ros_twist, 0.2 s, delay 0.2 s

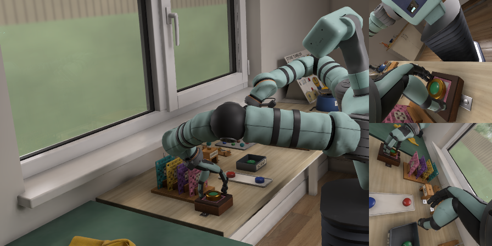R 496 -228 133, 0 0 -100, 90 44 0, 40, tips 13 13 105, 17 66 105, 3 66 105. L 526 74 52, 0 2 -100, 76 65 1, 64, tips 13 -1 104, 18 -77 105, 3 -78 106. Base. Camera 188 1308 622, 31 -91 -26, -95 -30 -7

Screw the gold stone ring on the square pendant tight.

right_twist: {linear: {x: -0.001, y: 0.002, z: 0.001}, angular: {x: 0.00, y: 0.00, z: 0.00}}
right_gripper: {position: 0.040}
right_thumb: {thumb_x: 0.000, thumb_y: 0.000, thumb_z: 0.000}
right_index: {index_x: 0.000, index_y: 0.000, index_z: 0.000}
right_middle: {middle_x: 0.000, middle_y: 0.000, middle_z: 0.000}
left_twist: {linear: {x: 0.000, y: -0.001, z: 0.000}, angular: {x: 0.01, y: 0.02, z: 2.08}}
left_gripper: {position: 0.057}
left_thumb: {thumb_x: 0.000, thumb_y: -0.023, thumb_z: 0.000}
left_index: {index_x: 0.000, index_y: 0.016, index_z: 0.000}
left_middle: {middle_x: 0.000, middle_y: 0.016, middle_z: 0.000}
cmd_vel: {linear: {x: 0.000, y: 0.000}, angular: {z: 0.00}}
